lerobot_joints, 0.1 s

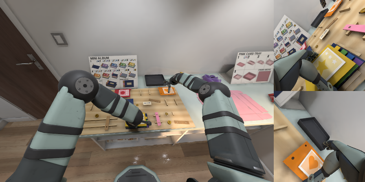R joints 107 19 20 51 12 -20 -29, 714 -302 64, 1 1 -100, 100 2 1, 81, tips 13 -23 96, 18 103 96, 3 103 98, -10 103 94. L joints 123 -11 48 114 51 20 29, 445 -17 35, 0 -2 -100, -100 2 0, 81, tips 13 21 99, 18 -93 102, 4 -89 105, -10 -91 102. Torso joints 680. Base. Camera 137 -7 615, 70 -4 -71, -6 -100 0
{"right_j1.pos": 107.2, "right_j2.pos": 19.3, "right_j3.pos": 19.9, "right_j4.pos": 50.6, "right_j5.pos": 11.9, "right_j6.pos": -19.8, "right_j7.pos": -29.1, "right_grip.pos": 100, "right_thumb_x.pos": 12.6, "right_thumb_y.pos": -23.2, "right_thumb_z.pos": 95.6, "right_index_x.pos": 17.6, "right_index_y.pos": 102.5, "right_index_z.pos": 96.2, "right_middle_x.pos": 3.3, "right_middle_y.pos": 103.0, "right_middle_z.pos": 97.5, "right_ring_x.pos": -10.4, "right_ring_y.pos": 103.3, "right_ring_z.pos": 93.9, "left_j1.pos": 123.1, "left_j2.pos": -11.2, "left_j3.pos": 47.6, "left_j4.pos": 114.0, "left_j5.pos": 50.8, "left_j6.pos": 20.4, "left_j7.pos": 29.4, "left_grip.pos": 100, "left_thumb_x.pos": 13.4, "left_thumb_y.pos": 20.6, "left_thumb_z.pos": 98.5, "left_index_x.pos": 17.8, "left_index_y.pos": -93.2, "left_index_z.pos": 102.2, "left_middle_x.pos": 3.7, "left_middle_y.pos": -89.1, "left_middle_z.pos": 105.2, "left_ring_x.pos": -10.4, "left_ring_y.pos": -91.0, "left_ring_z.pos": 102.2, "t1.pos": 679.6, "forward.pos": 0.0, "left.pos": 0.0, "turn_left.pos": 0.0}

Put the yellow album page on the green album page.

{"right_j1.pos": 107.3, "right_j2.pos": 19.3, "right_j3.pos": 19.9, "right_j4.pos": 50.6, "right_j5.pos": 11.9, "right_j6.pos": -19.7, "right_j7.pos": -29.1, "right_grip.pos": 100, "right_thumb_x.pos": 12.9, "right_thumb_y.pos": -23.4, "right_thumb_z.pos": 95.4, "right_index_x.pos": 17.6, "right_index_y.pos": 103.1, "right_index_z.pos": 95.8, "right_middle_x.pos": 3.3, "right_middle_y.pos": 102.2, "right_middle_z.pos": 97.2, "right_ring_x.pos": -10.4, "right_ring_y.pos": 102.9, "right_ring_z.pos": 93.7, "left_j1.pos": 125.7, "left_j2.pos": -10.2, "left_j3.pos": 49.2, "left_j4.pos": 115.0, "left_j5.pos": 51.4, "left_j6.pos": 18.3, "left_j7.pos": 29.3, "left_grip.pos": 100, "left_thumb_x.pos": 13.1, "left_thumb_y.pos": 22.8, "left_thumb_z.pos": 96.0, "left_index_x.pos": 17.8, "left_index_y.pos": -96.1, "left_index_z.pos": 99.7, "left_middle_x.pos": 3.7, "left_middle_y.pos": -92.7, "left_middle_z.pos": 103.7, "left_ring_x.pos": -10.4, "left_ring_y.pos": -94.1, "left_ring_z.pos": 100.1, "t1.pos": 679.8, "forward.pos": -0.1, "left.pos": 0.1, "turn_left.pos": 0.0}
